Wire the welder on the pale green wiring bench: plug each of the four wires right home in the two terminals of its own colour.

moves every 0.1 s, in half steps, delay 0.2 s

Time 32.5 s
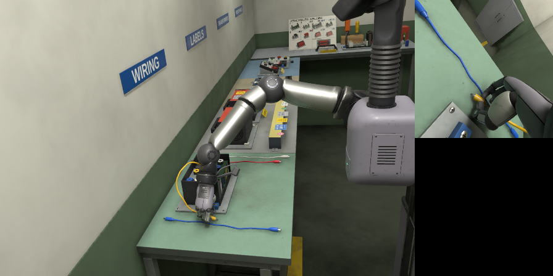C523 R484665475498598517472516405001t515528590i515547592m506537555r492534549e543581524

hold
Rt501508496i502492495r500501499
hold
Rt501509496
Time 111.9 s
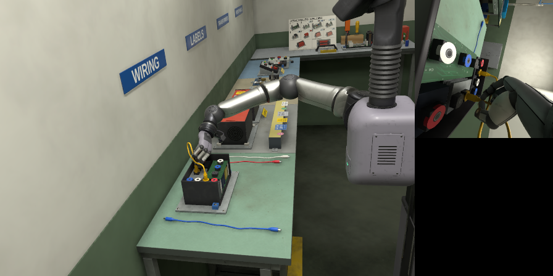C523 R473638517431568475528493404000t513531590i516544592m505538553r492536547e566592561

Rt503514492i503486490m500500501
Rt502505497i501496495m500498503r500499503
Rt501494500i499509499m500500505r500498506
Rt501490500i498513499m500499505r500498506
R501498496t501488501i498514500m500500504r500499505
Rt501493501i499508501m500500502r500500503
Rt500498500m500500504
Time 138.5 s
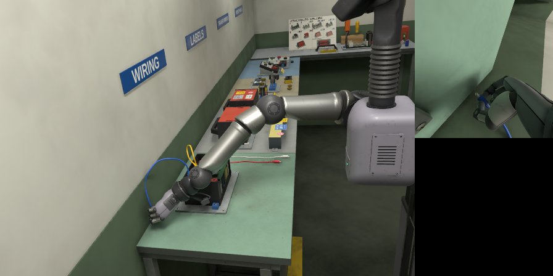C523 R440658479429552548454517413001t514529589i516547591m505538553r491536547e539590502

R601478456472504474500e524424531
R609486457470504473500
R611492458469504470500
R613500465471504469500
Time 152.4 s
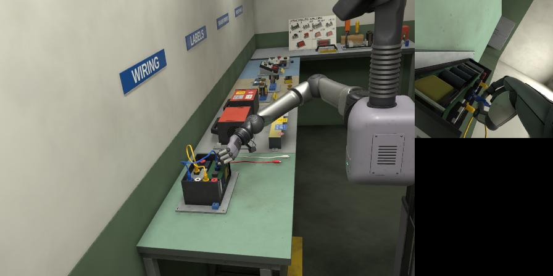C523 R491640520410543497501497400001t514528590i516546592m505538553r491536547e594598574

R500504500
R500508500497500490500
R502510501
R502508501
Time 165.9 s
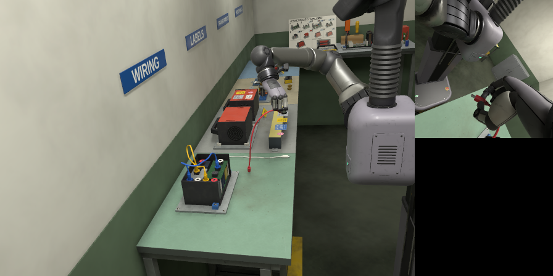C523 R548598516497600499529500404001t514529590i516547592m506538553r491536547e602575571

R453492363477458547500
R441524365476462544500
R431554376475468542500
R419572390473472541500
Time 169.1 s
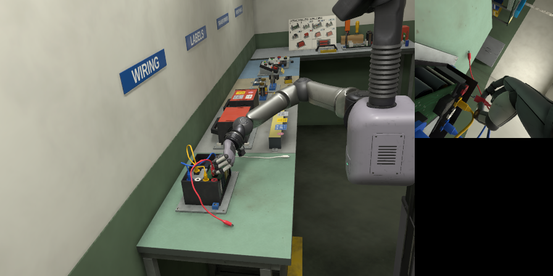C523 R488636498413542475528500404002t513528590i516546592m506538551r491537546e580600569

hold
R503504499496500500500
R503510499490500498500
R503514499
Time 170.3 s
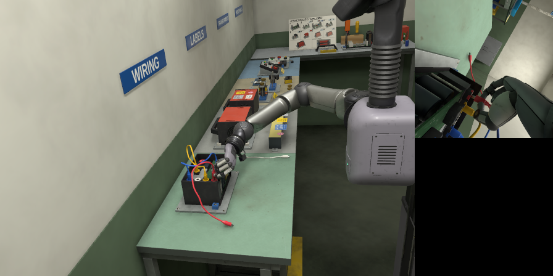C523 R489639498413541473528495404002t513528590i516546592m506538551r491537546e581604569

R496502499499500487500t504516491i503485490
R496502499499500480500t504519489i503483488
R496502499501498477500t504521487i504481485
R498506499500498483500t505523485i505479483
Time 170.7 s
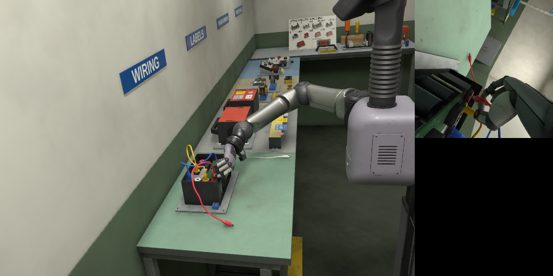C523 R488640498415546473527493404002t513528590i516546592m506538552r491536547e579603569

R498510499t505525482i505478480
R500510500500500496500
hold
Rt506524483
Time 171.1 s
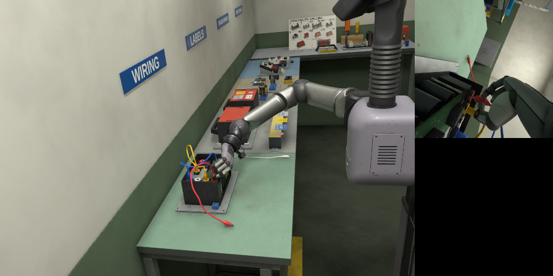C523 R488640498419552472527491404001t513529590i516547592m506538552r491536547e578601568

hold
hold
R500510500497500503500
R501514503493500508500
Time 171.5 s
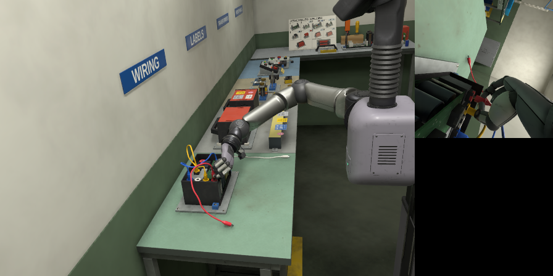C523 R488640498419552472527491404001t513529590i516547592m506538552r491536547e578601568

R500518504491500507500
R500522506
R498524506
R497526507498500499500t507524482i506477479
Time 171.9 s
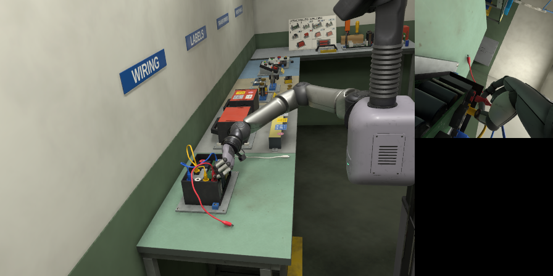C523 R488641498417548470528488405001t512529590i516547592m506538552r491536547e579604569

R495524507
R496526509
hold
hold
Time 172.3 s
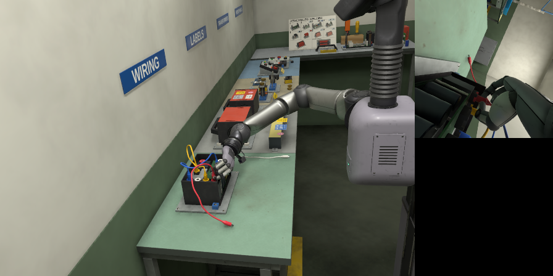C523 R488642499417547469528487405000t512530589i515548592m506538552r491536547e579606569

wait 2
R498516506t507522484
R499508502
R500502500
R501498498
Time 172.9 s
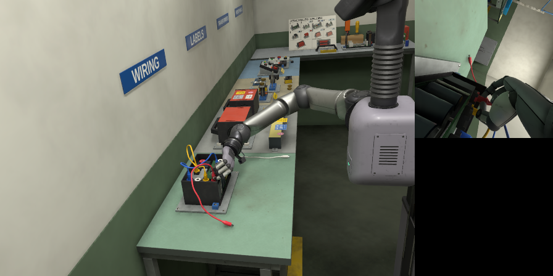C523 R488642499417547469528487405000t511531589i515548592m506538552r491536547e579606569

R501496498
R501494498
hold
hold
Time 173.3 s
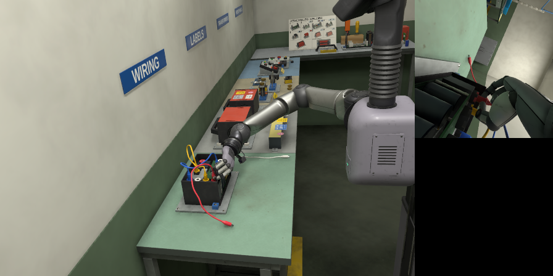C523 R488642499418548470528487405000t511530589i515548592m506538552r491536547e579605569

Rt505520486i505479483r500501499
Rt505519487i505480485
Rt505522484i505478482
Rt506524482i506476480
Rt503513492i503486491
Rt499500500i500499500
Rt500498500i500501500
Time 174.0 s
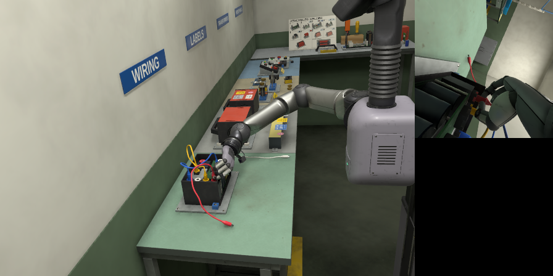C523 R488642499417548470528487405000t512530590i516547592m506538552r491537546e579605569

Rt500497500i500503500
Rt500497499i499503499
Rt500493500i499508499m500499502r500499502
R504494500t501494500i499509499m500499506r500499504
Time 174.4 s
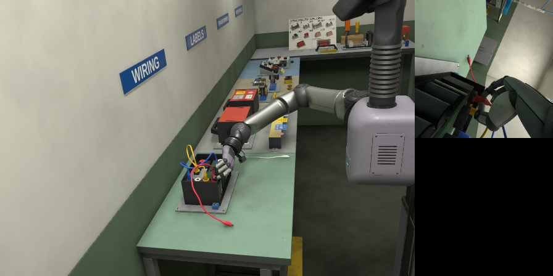C523 R488642499417548470528487405005t512527590i515550592m506538552r491537546e579605569

R514486501i499506500m500499507r500497506
R528470507t502499501i500502500m500499506r500498506
R541454510i500499500m500500505r500499505
R551440514503498493500
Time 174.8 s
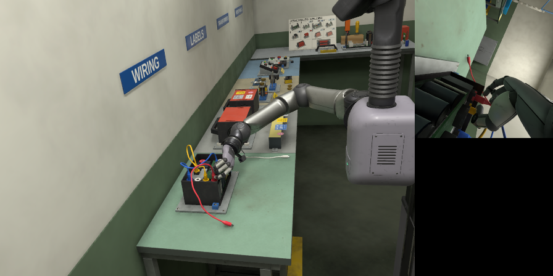C523 R489640499417548470528487405014t513521590i514558592m506537558r491535551e581604570

R554436511508494480500r500500502
R544444502512492464500
R528464494518490453500
R512486481521490446500
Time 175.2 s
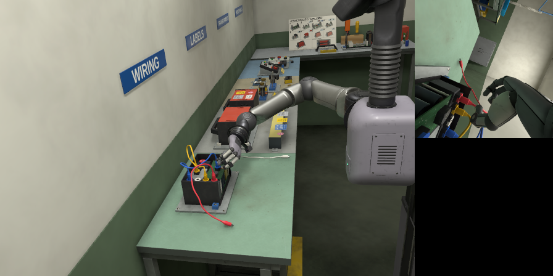C523 R497631501421553469529488405013t514521591i514557592m506537562r491534555e587596572

R501502466525492443500
R496514445525498441500e415442447
R495524421527506442500
R493534403525512443500
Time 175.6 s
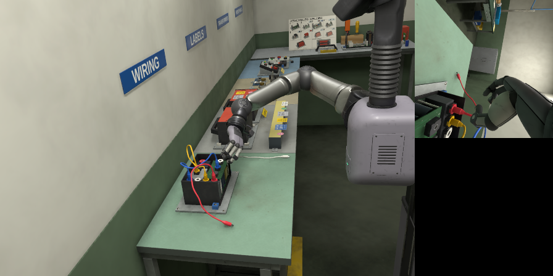C523 R500630498442577473530490405013t514521591i514557592m506537562r491534555e577585566

R495546393524520445500
R497556393521524446500
R500564401517528446500
R502572413514528448500
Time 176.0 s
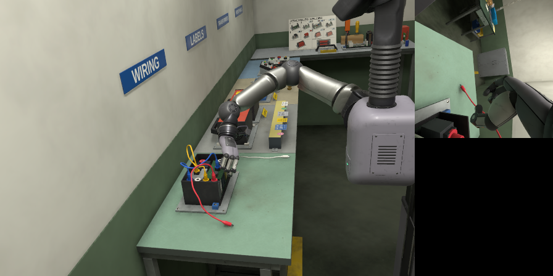C523 R499637484469594488521495402013t514521591i514557592m506537562r491534555e561577552

R503578426509528450500
R499580442506524457500
R493578457503520465500
R488568470502514477500
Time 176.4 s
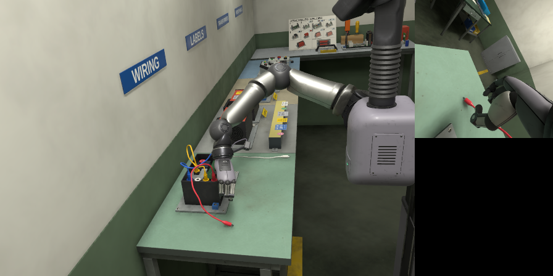C523 R500649470497600498505499400013t514521591i514557592m506537562r491534555e549579537

R486552481501508487500
R488532491
R494516498
hold
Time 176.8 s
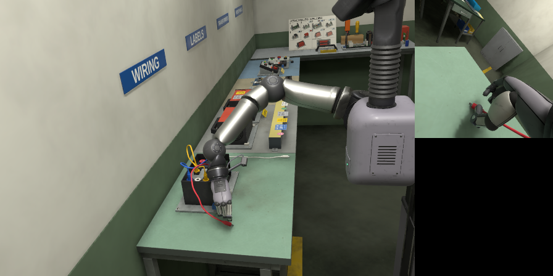C523 R499659466510599499497500400013t514521591i514557592m506537562r491534555e545586531

hold
hold
hold
hold
hold
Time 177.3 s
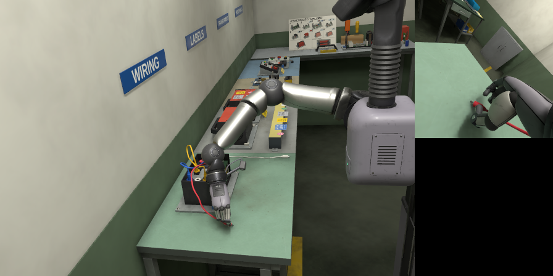C523 R498661466510599499497500400013t514521591i514557592m506537562r491534555e544586531

R502498501
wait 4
R498508499496504499500
R494516500494506500500
R489522500492508499500
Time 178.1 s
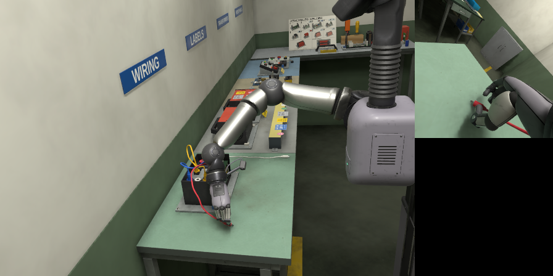C523 R498661466510599499497499400013t514521591i514557592m506537562r491534555e544586531

R489520500
R490518498
R492514499
hold
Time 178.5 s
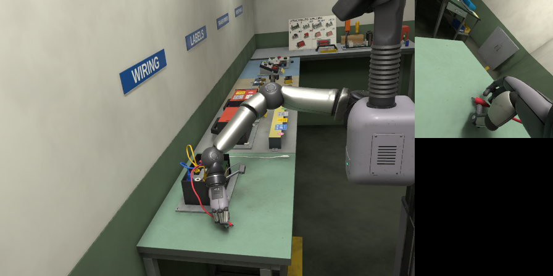C523 R496664466511599495493496400013t514521591i514557592m506537562r491534555e544590532

hold
R501500498
hold
hold
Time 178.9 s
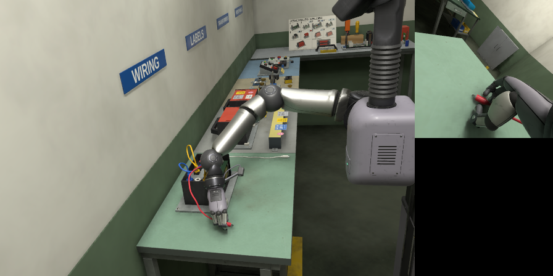C523 R496666466511599495493496400013t514521591i514557592m506537562r491534555e544591531

Rt500505500i500495500
hold
Ri500495500
Ri500495500
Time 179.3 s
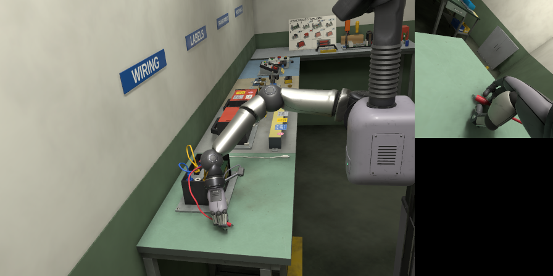C523 R496666466511599495493496400010t514523591i514555592m506537562r491534555e544591531

Rt500501500i500495500
Rt500501500i500495500
Rt500502500i500495500
Rt500499499i500499499
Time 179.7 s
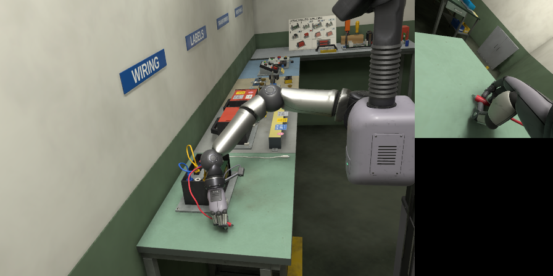C523 R496666466511599495493496400004t514526591i515549592m506537562r491534555e544591531

Rt501505497i501495496m500500499r500500499
Rt501511494i502490493m500500497r500500497
Rt502515492i503486491
Rt502515492m500500497
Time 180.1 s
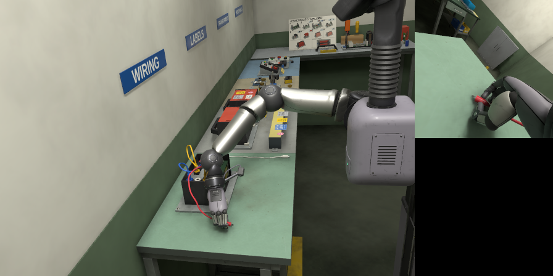C523 R496666466511599495493496400002t514527590i516547591m506537561r491534554e544591531

Ri503486491m500500497r500500498
Rt502513494i503487493r500500498
Rt501508497i502491496m500500497r500500498
Rt500506498i501493497r500500498
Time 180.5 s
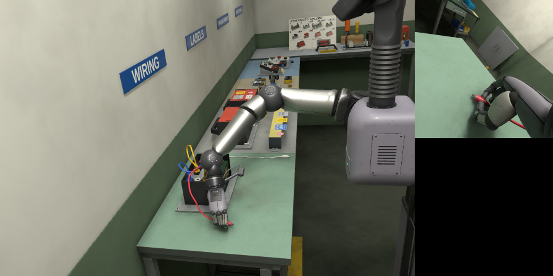C523 R496666466511599495493496400001t515528590i516547591m506537557r491534551e544591531

Rt501507497m500500498r500501498
Rm500500498r500501498
Ri501493496m500500498r500501498
hold
